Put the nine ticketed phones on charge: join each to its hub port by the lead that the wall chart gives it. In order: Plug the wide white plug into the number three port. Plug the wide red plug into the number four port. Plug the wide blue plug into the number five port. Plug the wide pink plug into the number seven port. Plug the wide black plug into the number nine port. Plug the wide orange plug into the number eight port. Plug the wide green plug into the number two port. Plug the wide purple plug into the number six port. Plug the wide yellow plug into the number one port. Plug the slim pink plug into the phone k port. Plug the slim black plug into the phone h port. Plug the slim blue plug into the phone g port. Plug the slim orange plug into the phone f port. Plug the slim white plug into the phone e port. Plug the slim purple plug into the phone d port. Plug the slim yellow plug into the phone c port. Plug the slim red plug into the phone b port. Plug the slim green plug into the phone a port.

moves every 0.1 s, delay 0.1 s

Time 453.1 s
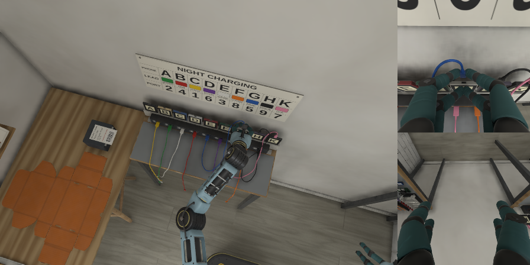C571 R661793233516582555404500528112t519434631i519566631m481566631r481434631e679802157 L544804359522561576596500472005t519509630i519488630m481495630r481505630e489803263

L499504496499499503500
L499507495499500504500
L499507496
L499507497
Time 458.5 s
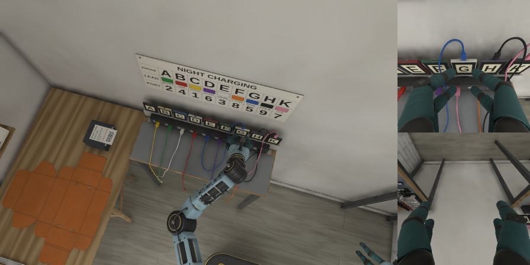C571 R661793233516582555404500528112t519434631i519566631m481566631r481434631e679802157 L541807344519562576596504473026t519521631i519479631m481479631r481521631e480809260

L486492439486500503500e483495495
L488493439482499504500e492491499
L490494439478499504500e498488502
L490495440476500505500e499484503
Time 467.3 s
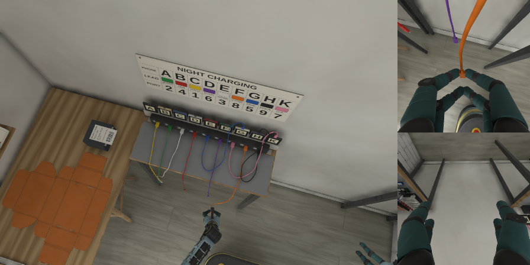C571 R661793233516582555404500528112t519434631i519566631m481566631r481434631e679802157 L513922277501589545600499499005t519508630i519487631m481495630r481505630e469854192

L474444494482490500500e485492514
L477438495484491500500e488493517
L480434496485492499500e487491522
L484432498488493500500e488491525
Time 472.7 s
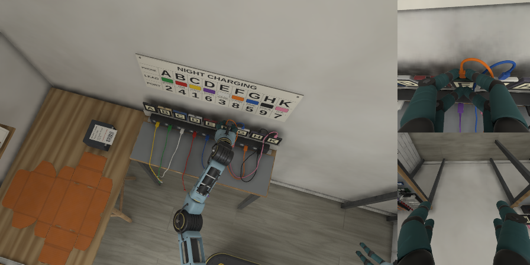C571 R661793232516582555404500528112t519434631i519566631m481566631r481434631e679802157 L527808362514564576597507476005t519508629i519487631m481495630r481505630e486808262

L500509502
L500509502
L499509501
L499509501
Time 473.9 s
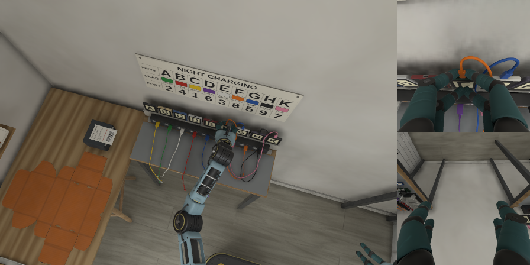C571 R661793232516582555404500528112t519434631i519566631m481566631r481434631e679802157 L528810363515563576597507476005t519508629i519486631m481495630r481505630e486809261

L499500499
hold
Lt499479488i500535478m500530478r500470478
Lt500486493i500527485m500521486r500479486
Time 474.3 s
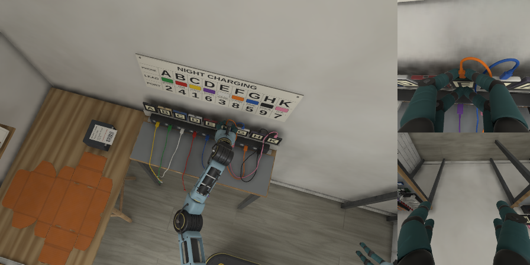C571 R661793233516582555404500528112t519434631i519566631m481566631r481434631e679802157 L528809363514564576597507476005t519508629i519486631m481495630r481505630e486809261

Lt500501499i500508496m500501497r500499497
Lt500512502i500494500m500486501r500514501
Lt500513502i500492501m500484502r500516502
L499500499t499513502i500491501
Lt500506500r500508501
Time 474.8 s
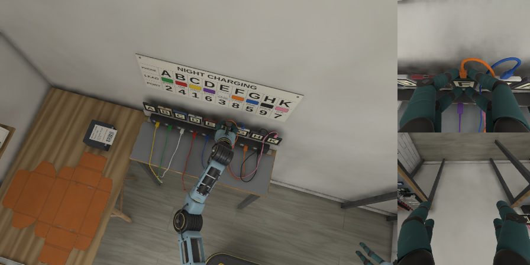C571 R661793233516582555404500528112t519434631i519566631m481566631r481434631e679802157 L527810363514564575597507476017t519516631i519483630m481487630r481513630e486809261

Lt500501500i500498500
hold
Li500501500
hold
hold
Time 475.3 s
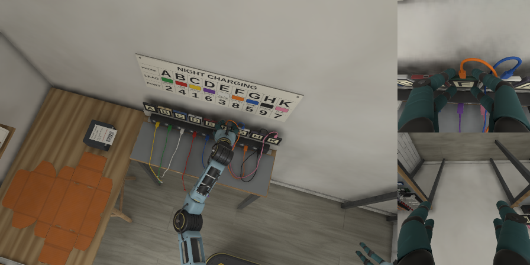C571 R661793233516582555404500528112t519434631i519566631m481566631r481434631e679802157 L527810363514564575597506476026t519521631i519479631m481479631r481521631e486809261

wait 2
L498499496
L497498491
L494497482e484505495
L492495472
L489493462
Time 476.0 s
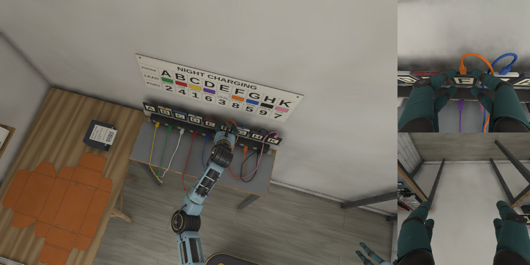C571 R661793233516582555404500528112t519434631i519566631m481566631r481434631e679802157 L527809360514564576597506476026t519521631i519479631m481479631r481521631e484810261

L486492453499501500500
L484490446498501500500
L483488442496501500500
L482485439493501499500e468501484
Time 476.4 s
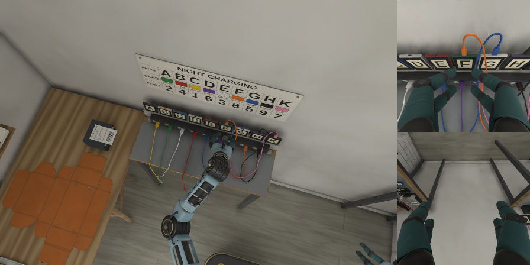C571 R661793233516582555404500528112t519434631i519566631m481566631r481434631e679802157 L523807347515564576597506476026t519521631i519479631m481479631r481521631e474814256

L482483438491501499500e471496486
L482483440490501499500
L484484445490502499500
L487487456491502499500
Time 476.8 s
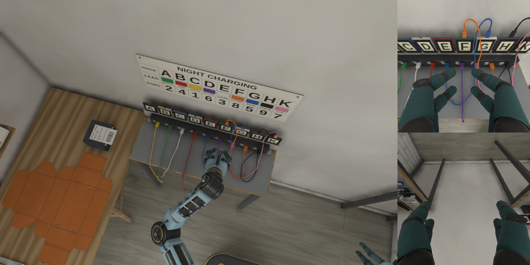C571 R661793233516582555404500528112t519434631i519566631m481566631r481434631e679802157 L517801326517569570597503474026t519521631i519479631m481479631r481521631e464814251

L490490468493501499500
L494494480
L497496490497500500500
L498498495
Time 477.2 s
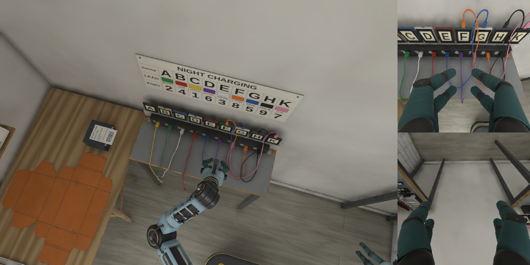C571 R661793233516582555404500528112t519434631i519566631m481566631r481434631e679802157 L514799316518573565596500473026t519521631i519479631m481479631r481521631e460812249

hold
hold
hold
B500501500
B501508500
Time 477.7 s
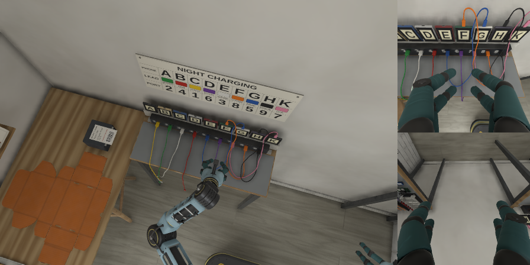C571 R661793233516582555404500528112t519434631i519566631m481566631r481434631e679802157 L514798316518574564596500473026t519521631i519479631m481479631r481521631e460812250

B503522500
B504537500
B505548500
B506554500
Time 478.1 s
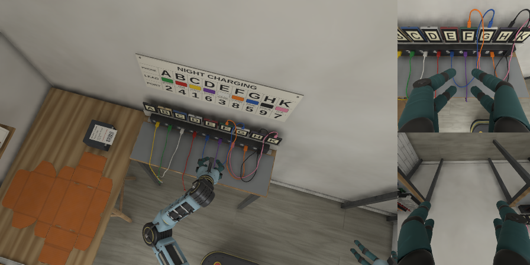C571 R657793234515582555404499528112t519434631i519566631m481566631r481434631e671802160 L510798318518574565596501473026t519521631i519479631m481479631r481521631e452812253

B507555500
B506549500
B504539500
B503526500
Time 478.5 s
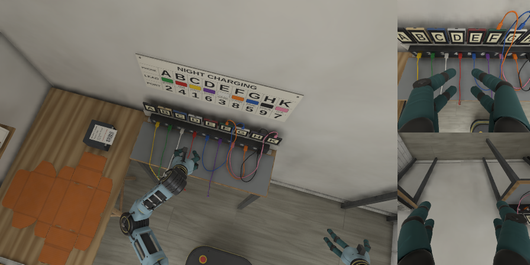C571 R631792245516582555404500528112t519434631i519566631m481566631r481434631e650802169 L483799328518574564596500473026t519521631i519479631m481479631r481521631e430812262

B501511500
hold
hold
hold
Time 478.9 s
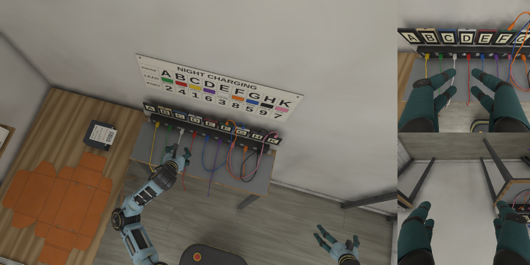C571 R625792248516582555404500528112t519434631i519566631m481566631r481434631e643803172 L478798331518574564596500473026t519521631i519479631m481479631r481521631e424812265

hold
hold
hold
hold
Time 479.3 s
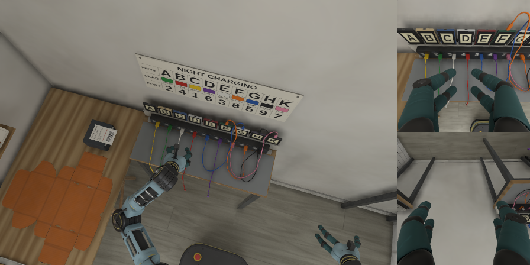C571 R625792248516582555404500528112t519434631i519566631m481566631r481434631e644802172 L478799331518574564596500473026t519521631i519479631m481479631r481521631e424812264

L496503495499500500500
L491508492497500501500e488497492
L482517484493500502500e477494484
L474525477490500503500e470494476
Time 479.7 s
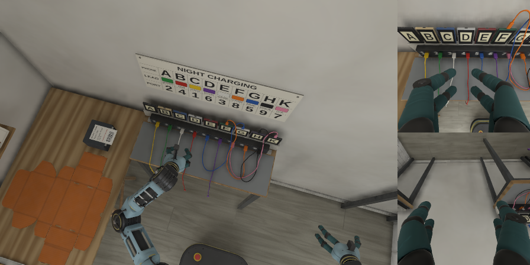C571 R625793247516582555404500528112t519434631i519566631m481566631r481434631e644802172 L478799330518575564596500473026t519521631i519479631m481479631r481521631e423812263

L466533470486500504500
L461539466484500504500
L457542463482500505500
L456544462482500505500
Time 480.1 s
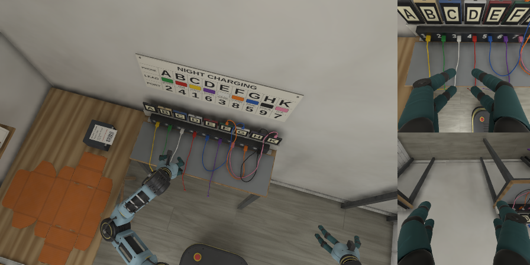C571 R625793247516582555404500528112t519434631i519566631m481566631r481434631e644802172 L468809321515583554596500473026t519521631i519479631m481479631r481521631e412811254

L456543461482500505500e471493455
L458544461482501505500e483510462
L459546463483501505500e490521464
L461549465485500505500e494524464
